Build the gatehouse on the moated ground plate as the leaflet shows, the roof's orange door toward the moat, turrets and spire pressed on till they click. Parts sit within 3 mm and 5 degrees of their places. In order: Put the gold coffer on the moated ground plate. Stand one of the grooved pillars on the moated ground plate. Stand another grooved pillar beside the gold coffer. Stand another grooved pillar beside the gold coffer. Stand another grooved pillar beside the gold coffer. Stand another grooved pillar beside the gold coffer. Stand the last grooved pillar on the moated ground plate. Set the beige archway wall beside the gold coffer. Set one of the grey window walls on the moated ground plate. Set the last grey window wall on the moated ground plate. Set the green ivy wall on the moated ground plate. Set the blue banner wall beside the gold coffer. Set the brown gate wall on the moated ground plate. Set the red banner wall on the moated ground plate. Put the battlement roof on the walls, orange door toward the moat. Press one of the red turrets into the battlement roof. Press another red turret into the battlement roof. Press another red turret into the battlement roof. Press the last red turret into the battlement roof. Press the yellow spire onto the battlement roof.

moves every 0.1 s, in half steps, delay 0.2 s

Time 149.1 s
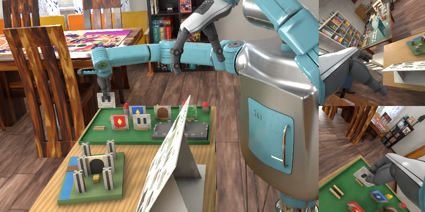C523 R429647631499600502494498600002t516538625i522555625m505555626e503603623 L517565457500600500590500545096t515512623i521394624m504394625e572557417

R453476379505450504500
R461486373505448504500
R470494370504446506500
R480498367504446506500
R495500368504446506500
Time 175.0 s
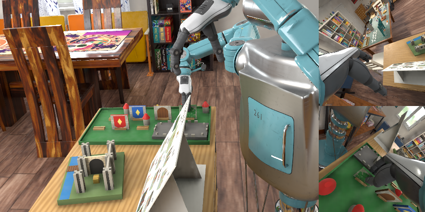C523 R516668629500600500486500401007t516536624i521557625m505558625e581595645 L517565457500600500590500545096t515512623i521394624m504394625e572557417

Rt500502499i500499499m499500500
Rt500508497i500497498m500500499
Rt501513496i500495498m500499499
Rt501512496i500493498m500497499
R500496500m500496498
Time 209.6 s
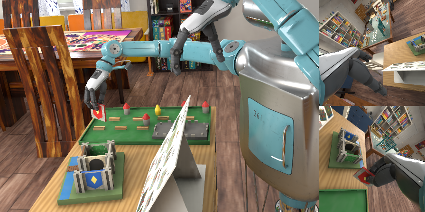C523 R429640580492600497434492425002t515538624i522555625m504556625e512604631 L517565457500600500590500545096t515512623i521394624m504394625e572557417

R480500363493556508500
R486500363493554508500
R492500363495550509500
R498502365495548509500
R503504375495542507500
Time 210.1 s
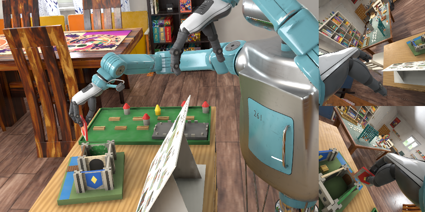C523 R423639545484599496407483467002t515538624i522555625m504556625e498612615 L517565457500600500590500545096t515512623i521394624m504394625e572557417

R508508390498532506500
R507520422499518502500
R506528453500508500500
R503526480
R500518494
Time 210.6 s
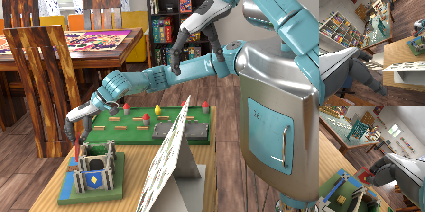C523 R424641517479598498402479495002t515538624i522555625m504556625e487618586 L517565456500600500590500545096t515512623i521394624m504394625e572557417

R500512500
R502508501
R500504500
R500502500
R500502500
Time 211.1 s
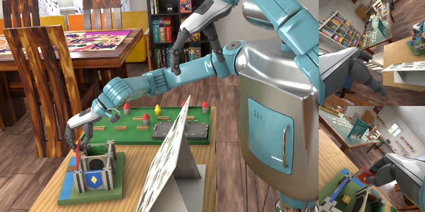C523 R425645515479598498402479496002t515538624i522555625m504556625e488620583 L517565457500600500590500545096t515512623i521394624m504394625e572557417

hold
hold
hold
R499502502499500502500e501494504
R501504503498500506500
R501504503498500506500
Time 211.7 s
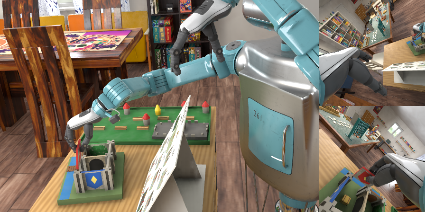C523 R425646515479598498402479496002t515538624i522555625m504556625e488621583 L517565457500600500590500545096t515512623i521394624m504394625e572557417

R501508503t502511497i498491497
R502506501
R506506500
R503506499499500496500
R494506500500500487500
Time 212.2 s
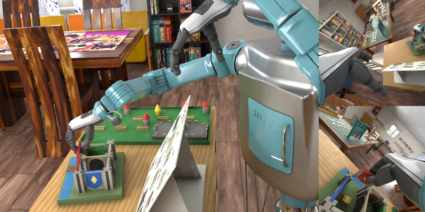C523 R425647516476597497403476496003t515538624i520555626m504556625e488621585 L517565457500600500590500545096t515512623i521394624m504394625e572557417

R487504500500500481500
R487504500501500479500
R488504498500500481500
R492502499500500487500
hold
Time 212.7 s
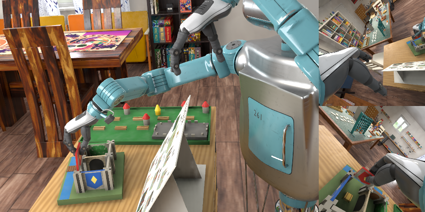C523 R424649516490599498401490496003t515538624i520555626m504556625e487620582 L517565457500600500590500545096t515512623i521394624m504394625e572557417

hold
R500520500501498498500
R497540501499496496500
R498556499
R498560499
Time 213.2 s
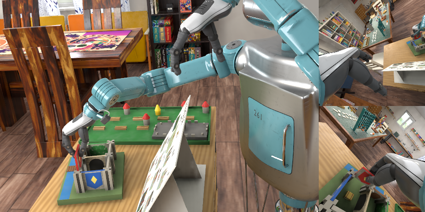C523 R423652516495600498400495495003t515538624i520555626m504555625e487619580 L517565457500600500590500545096t515512623i521394624m504394625e572557417

R500550500
R500534500
R500518500
hold
hold
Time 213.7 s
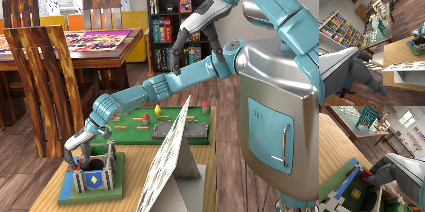C523 R423664516496600498400496494002t515538624i520555626m504555625e489625580 L517565457500600500590500545096t515512623i521394624m504394625e572557417

R500500500t501506498i500496498m500498499
Rt499500500i500499500m500499500
R500498500t500499500i500501500m500501500
R500494500t500499500i500502500m500502500
R500480500t500498500i500502500m500503500
R502464507500498500500t500498500i500503500m500503500
R510452536500492500500t500492500i500509500m500508500e498476546
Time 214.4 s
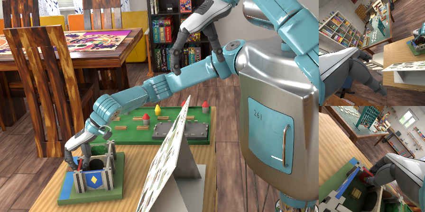C523 R423664516496600498400496494006t515536625i520556626m503557625e489625580 L517565457500600500590500545096t515512623i521394624m504394625e572557417

R521450571500484500500t500488500i500514500m500513501
R535466602501474498500t500484500i500517500m501516501
R547486617501466498500t500482500i500517500m501517501
R556496622501462498500t500485500i501515500m500515500
R563500621501458498500
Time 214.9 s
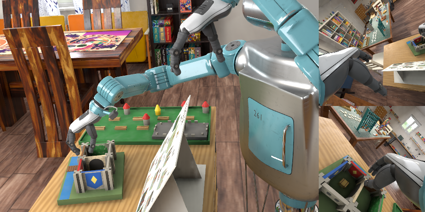C523 R427653529496600498402495482032t515524625i520571626m504571626e491620596 L517565457500600500590500545096t515512623i521394624m504394625e572557417

R573500616503454499500
R579500610503454499500
R586500603501452496500
R592500597501450496500
R599498591501452498500e602400548
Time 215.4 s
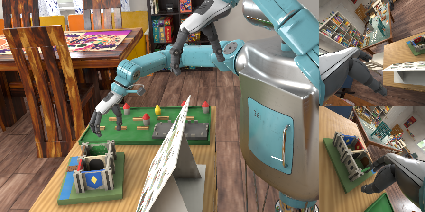C523 R444653561496600498416496446061t515509625i521585626m504585626e512607631 L517565457500600500590500545096t515512623i521394624m504394625e572557417

R605498587501454498500e599420532
R610500578501454498500e600442523
R615500571501454498500e600460517
R620502563501456496500e600478513
R621504554501460496500
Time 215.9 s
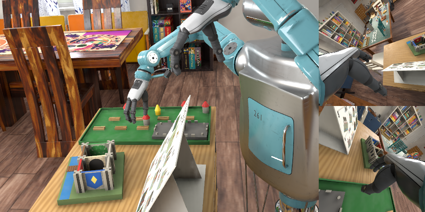C523 R471652584498600499447498415062t515509625i521585626m504586626e540584644 L517565457500600500590500545096t515512623i521394624m504394625e572557417

R616512544501466498500
R603520533501472498500
R573534520501480496500
R543542511501490496500
R519536507501496498500
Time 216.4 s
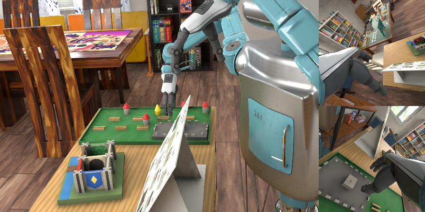C523 R502655598499600499478499403062t515509625i521585626m504586626e566580646 L517565457500600500590500545096t515512623i521394624m504394625e572557417

R506522502
R502512501
R499506502
R499504502
R500504500
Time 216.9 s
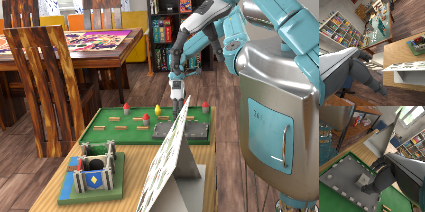C523 R507662600500600500483500402062t515509625i521585626m504586626e567581646 L517565457500600500590500545096t515512623i521394624m504394625e572557417

hold
hold
hold
R500520500t501505500i500496500m501494500
R500540500t501510500i500491500m501488500
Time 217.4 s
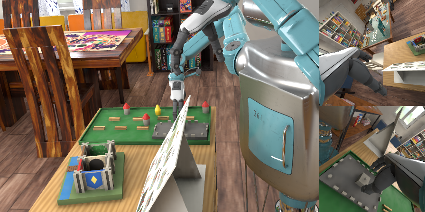C523 R507663600500600500482500402062t515509625i521585626m504586626e567581646 L517565457500600500590500545096t515512623i521394624m504394625e572557417

R498548499t500511500i500490500m500488500
R499546497t500510499i500488499m500487499
R500530500t500510500i500487500
R500514500t500510500i500494500m500494500
Rt500497500m499500500
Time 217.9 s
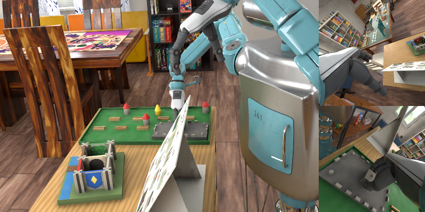C523 R507673599500600500482500402036t515521624i521572625m504570625e562584647 L517565457500600500590500545096t515512623i521394624m504394625e572557417

Rt500504498i499497498m500498499
Rt501509497i499494498m500496498
Rt501514497i500492498m501495499
hold
Rm500495499
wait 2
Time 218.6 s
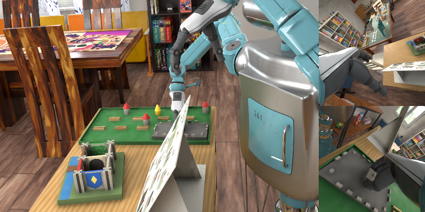C523 R507674599500600500482500402031t515522624i522568625m504569625e561585647 L517565457500600500590500545096t515512623i521394624m504394625e572557417

R500480500
R496456499
R481426495
R458408491
R428410482
R403424473500500500500
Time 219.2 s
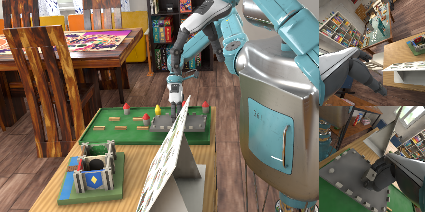C523 R504662599500600500482500402031t515522624i522568625m504569625e564583646 L517565457500600500590500545096t515512623i521394624m504394625e572557417

R388442462
R384458451500502500500
R383472441499510502500
R388484434499522502500
R402492430499540504500
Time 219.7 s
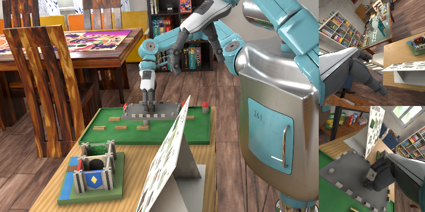C523 R477646589501600500481500402031t515522624i522568625m504569625e544586646 L517565457500600500590500545096t515512623i521394624m504394625e572557417

R415496429498552506500
R428496429498558506500
R437498428499558504500
R446500427499558504500
R451500425498558506500
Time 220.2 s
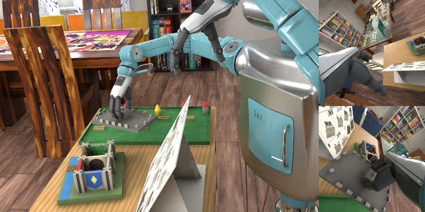C523 R453644570499600499443499418031t515522624i522568625m504569625e522597638 L517565457500600500590500545096t515512623i521394624m504394625e572557417

R456498422498558506500
R459498419498558506500e432536431
R461500414498558506500
R464498406498556506500
R471502404499552504500
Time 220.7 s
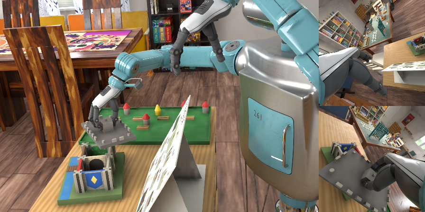C523 R441644549496600498409496459031t515522624i522568625m504569625e505609624 L517565457500600500590500545096t515512623i521394624m504394625e572557417

R477506411501542504500
R485518437501524504500
R491528465501508503500
R498524487
R501514496
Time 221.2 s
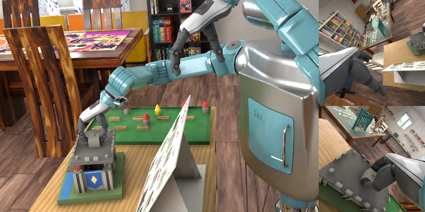C523 R434647528494600499400494494031t515522624i522568625m504569625e490616597 L517565456500600500590500545096t515512623i521394624m504394625e572557417

R500506500
R499504502
R499504502
R500502500
hold
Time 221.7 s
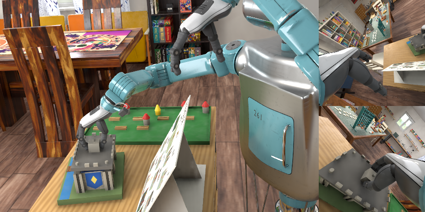C523 R434650527493600499400493494031t515522624i522568625m504569625e490618596 L517565457500600500590500545096t515512623i521394624m504394625e572557417

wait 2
R500502500
R500504500501500503500
R500506500503500503500
R500508500
R498508499
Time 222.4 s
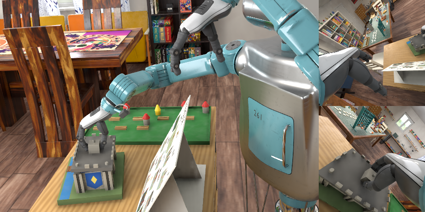C523 R434651527492600500401492493031t515522624i522568625m504569625e490618596 L517565457500600500590500545096t515512623i521394624m504394625e572557417

R497506501
R496506501501500498500
R496506501501500492500
R496506499500500489500
R498504499499500491500
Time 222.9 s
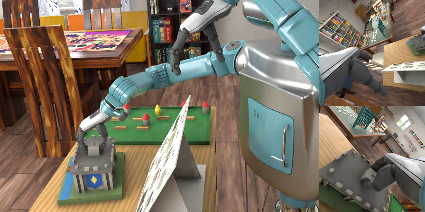C523 R433653527493600501400493493031t515522624i522568625m504569625e490619595 L517565457500600500590500545096t515512623i521394624m504394625e572557417

R500506500
R500506500501500498500
R500506500
hold
hold
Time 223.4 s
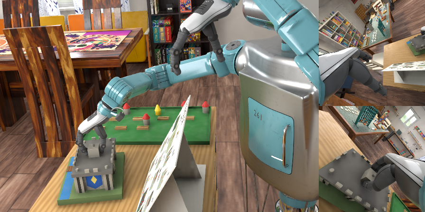C523 R433655527499600501400499493031t515522624i522568625m504568625e490619594 L517565457500600500590500545096t515512623i521394624m504394625e572557417

Rt500506499i499496499m500497499
R500500500t501500500i500499500m500499500
Rt500499500i500501500m500501500
Rt500499500i500502500m500502500
Rt500498500i500503500m500503500
Rt500498500i500503500m500503500
Rt500492500i500509500m500510500
Rt500489500i500513500m500513500
Rt500492500
R500498500
R500482500e497486503
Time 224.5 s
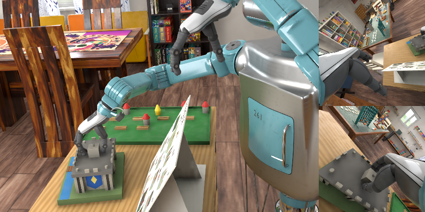C523 R433655527499600501400499493051t515513624i521579625m504579626e490619594 L517565457500600500590500545096t515512623i521394624m504394625e572557417

R500464500t500499500
R500450500
R501448498
R500462500
R500480500
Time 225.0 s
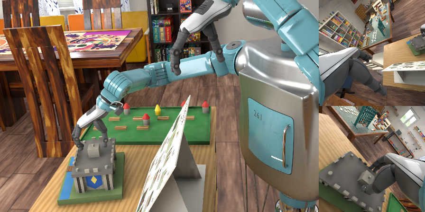C523 R433648527499600501400499494061t515509624i521584625m504584625e489616594 L517565457500600500590500545096t515512623i521394624m504394625e572557417

hold
R500498500
hold
hold
Ri500501500
Rt500498501i500504501m500502500
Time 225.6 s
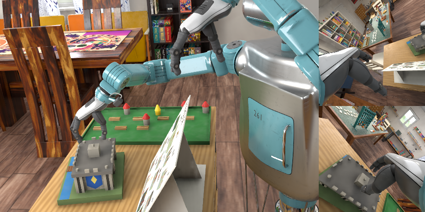C523 R433643527499600501400499493061t515508624i521584625m504584625e488614593 L517565457500600500590500545096t515512623i521394624m504394625e572557417

Rt500492501i501510501m501507501
Rt500485500i501513501m502514501
Rt500483498i502516498m502518500
Rt500488498m502515499
hold
hold
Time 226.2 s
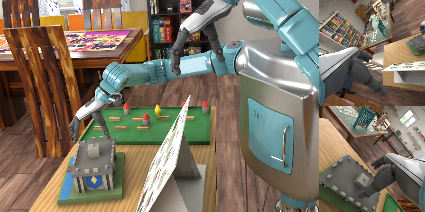C523 R433643527499600501400499493095t515492624i523602626m506601626e488614593 L517565457500600500590500545096t515512623i521394624m504394625e572557417

hold
R509494516500498500500t500502501i500499500m500497500
R521488537500492500500t500507501i500493500m500491500
R538490565500478500500t500511501i501491500m500488500
R553494587500464500500t500513501i501493499m500489500
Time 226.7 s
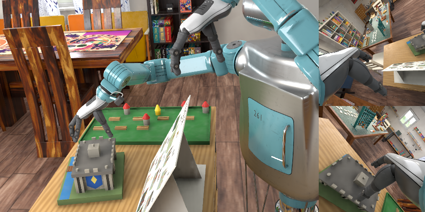C523 R434642529499600501400499492096t515489623i523600626m507605626e489614594 L517565456500600500590500545096t515512623i521394624m504394625e572557417

R562498603501454498500t501502501i500504499m500501500
R569500608501446498500t501503500i500502500m499500500
R573500605501442498500t500495498i500497500m500496500
R572498601499442497500t500500499i500496500m500496500
R570498595499442497500t500500499i500496500m500496500
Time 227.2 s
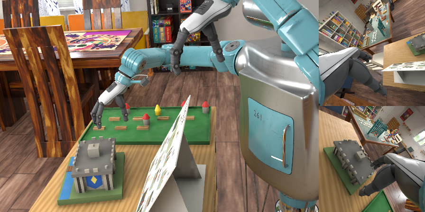C523 R450641555498600501411499455081t515500626i524596626m506596626e505608624 L517565457500600500590500545096t515512623i521394624m504394625e572557417

R567498590501442498500t500503500e603430550
R565500585501442498500t500504500e593450536
R565500585499442497500i500499500m500498500e580470525
R566500583499442497500t500501500m500499500e569480516
R567498580499442497500t500502500m500499500
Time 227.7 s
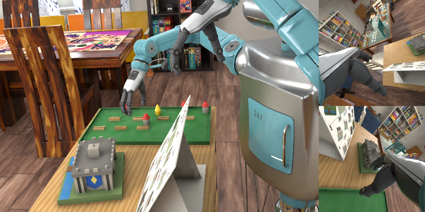C523 R468641579498600501447500415074t515502625i524590626m506591626e534589643 L517565457500600500590500545096t515512623i521394624m504394625e572557417

R568498576499440497500t500507500i500497500m500496499
R568500576501440498500t500501500i500501500m500499500
R570502576501442498500i500501500m500502500
R573500575501442498500
R575500574501442498500
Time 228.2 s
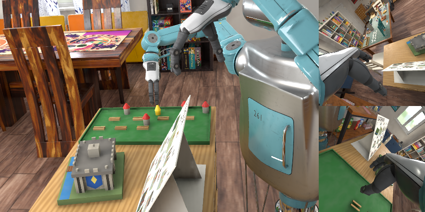C523 R486641600498600500498500400068t515506625i524589626m506588625e550586647 L517565457500600500590500545096t515512623i521394624m504394625e572557417

R577500575501440498500
R581502576501440498500
R583504577501442498500
R587508576503442497500
R593516578503442497500e543460488
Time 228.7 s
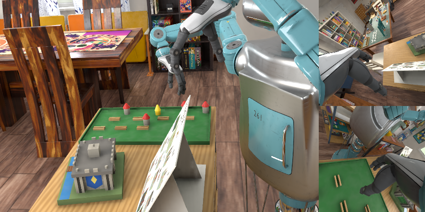C523 R507641620498600499550500413071t515504625i524590626m506591625e560586647 L517565457500600500590500545096t515512623i521394624m504394625e572557417

R595528577501442498500e544450484
R593542572501444498500e545472487
R575560557503454499500
R551570540503464499500
R526564522501478498500
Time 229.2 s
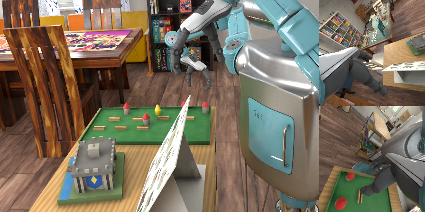C523 R531649640499600499586500449071t515504625i524590626m506591625e573578645 L517565457500600500590500545096t515512623i521394624m504394625e572557417

R510552508
R504532501
R500514500
R500506500
R500506500
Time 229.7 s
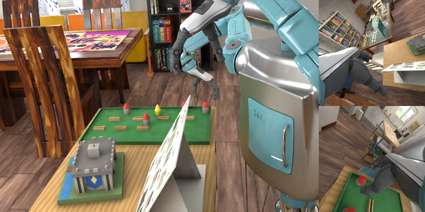C523 R537662644500600499592500461071t515504625i524590626m506591625e573581645 L517565457500600500590500545096t515512623i521394624m504394625e572557417

hold
R500502500
hold
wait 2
R501520498t500504500i500496500m500494500
R501540496t500510500i500490500m500489500
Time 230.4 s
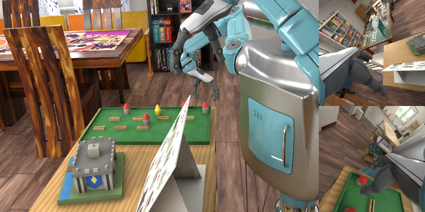C523 R537663644500600500592500460071t515504625i524590626m506591625e573582645 L517565457500600500590500545096t515512623i521394624m504394625e572557417

R501552496t500511500i500489500m500488500
R499550497t500510500i500489500m500488500
R500534500t500510500i500488500m500488500
R500516500t500509500i500487500m500488500
R500506500t500510500i500487500m500488500
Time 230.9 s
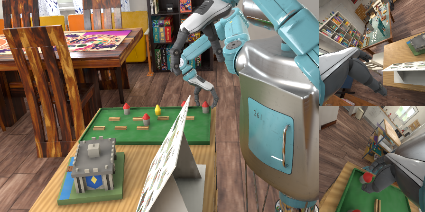C523 R537673643500600500592500460049t515515625i524579626m506578625e569585647 L517565457500600500590500545096t515512623i521394624m504394625e572557417

Rt500511500i500493500m500495500
Rt500510500i500494500m500494500
Rt500501499i500497499m500499499
Rt501504498i499494498m500497498
Rt501508496i498492497m500496497
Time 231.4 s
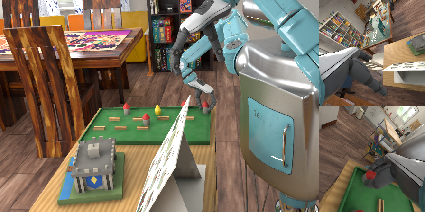C523 R537675643500600500592500460022t515527625i524565626m506564626e568586647 L517565457500600500590500545096t515512623i521394624m504394625e572557417

Rt501510497i499494498m500497499
Rt501511497i499493498m500496499
hold
Rt502510498
Rt502509499m500497500
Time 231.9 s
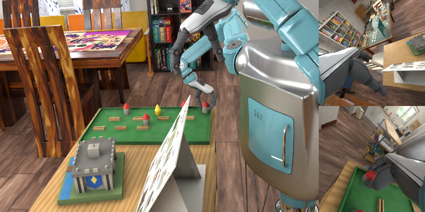C523 R537675643500600500592500460021t515526624i524563625m506562624e568586647 L517565457500600500590500545096t515512623i521394624m504394625e572557417

Rt501507499i499494499m500498500
R500496500i499495499
R500480500t501506499
R498458495500502500500m500499500e521490495
R489428483500510500500
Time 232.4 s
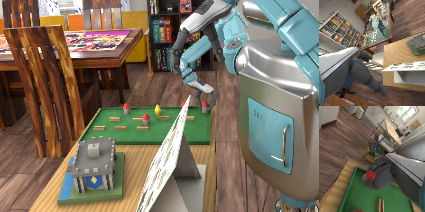C523 R537675643500600500592500460021t515526624i524563626m506562625e568586647 L517565457500600500590500545096t515512623i521394624m504394625e572557417

R479408469500518500500
R463406444501524498500t501507499m500498499
R448418421498530499500t501508498
R437436405498532499500i499494498
R431452396498534499500
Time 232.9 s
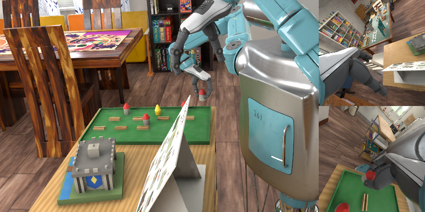C523 R532656636500600500587500450022t515526624i524563626m506562625e572581645 L517565457500600500590500545096t515512623i521394624m504394625e572557417

R427468391498536499500
R426478388498538499500
R424486387496540499500
R424492387496540499500
R425498385498540499500
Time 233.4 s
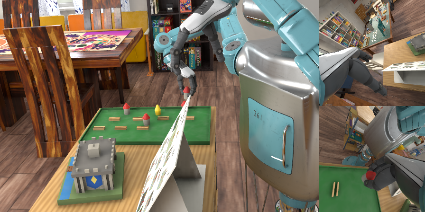C523 R514644609501600501567500426021t515526624i524563626m506562625e559581646 L517565457500600500590500545096t515512623i521394624m504394625e572557417

R425500385497542501500
R425500385497542501500
R425500385497542501500
R423500385497542501500
R423500385497542501500
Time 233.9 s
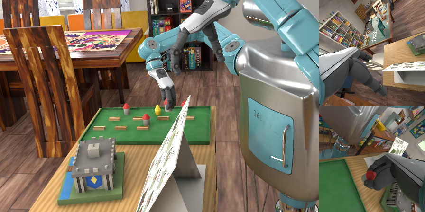C523 R494642579501600500535499406021t515526624i524563626m506562625e537589644 L517565457500600500590500545096t515512623i521394624m504394625e572557417

R425500385496540499500
R425500385496538501500e407554432
R423500385497538501500e413544424
R423500385499538502500
R425500384499536502500
